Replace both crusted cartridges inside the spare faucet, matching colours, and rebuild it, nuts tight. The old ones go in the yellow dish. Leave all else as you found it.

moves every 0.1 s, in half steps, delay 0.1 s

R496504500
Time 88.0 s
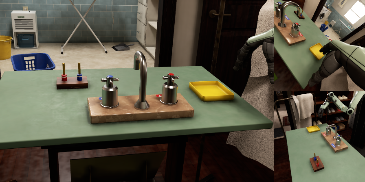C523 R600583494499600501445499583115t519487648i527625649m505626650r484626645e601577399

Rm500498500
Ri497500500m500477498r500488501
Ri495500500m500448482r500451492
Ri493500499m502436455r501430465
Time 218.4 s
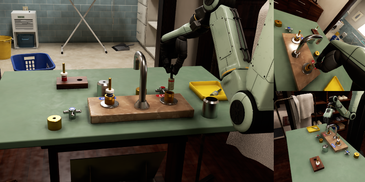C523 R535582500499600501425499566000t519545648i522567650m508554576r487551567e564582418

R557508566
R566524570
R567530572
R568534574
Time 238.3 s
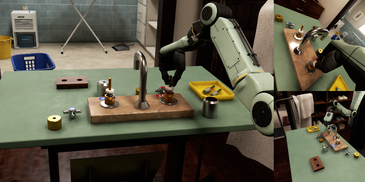C523 R532594497500600502425499566000t520543648i522567650m508554575r487551567e576578403

Rt500499500i500501500
Ri500501500
Rt500497500i499503500
Rt500493500i499508500m500498503r500499503
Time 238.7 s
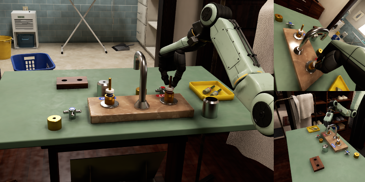C523 R532595497500600502425499566000t519542648i522569650m508554575r487551567e576578403

Rm500499505r500497507
Rt500496500m500499510r500497508
R496498500t500500501i500501500r500498507
R496476500t500497500i499503500m500500504r500500505
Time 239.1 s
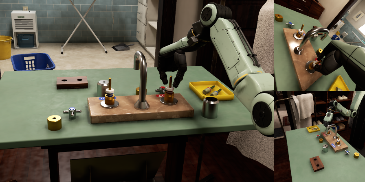C523 R532595497500600502425499566010t519536648i521577650m508552583r487548575e576577404

R494452501t500494500i499506500m500500503r500500504
R488442508t500490500i499509500m500500503
R479450517t500489500i499511500
R462480536497496499500t500490500i499510500m500500503
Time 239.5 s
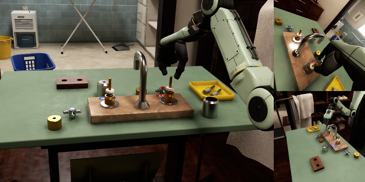C523 R531583498500600502425499566020t519528649i520584650m508552588r487548580e573574411

R447512555497490499500m500500502
R441534565497488499500
R439546566498490501500
R442558560499490503500
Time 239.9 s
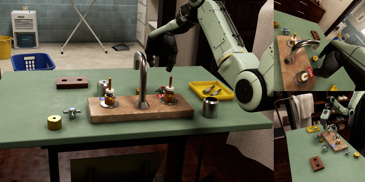C523 R520586510501600500420501560032t519521649i519592650m508552590r487548580e567567422

R449566554501490502500
R460578542
R471584528
R484558512
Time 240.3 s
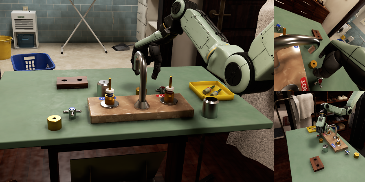C523 R510601521501600498417501556032t519520649i519592650m508552590r487548580e564562428

hold
hold
hold
hold
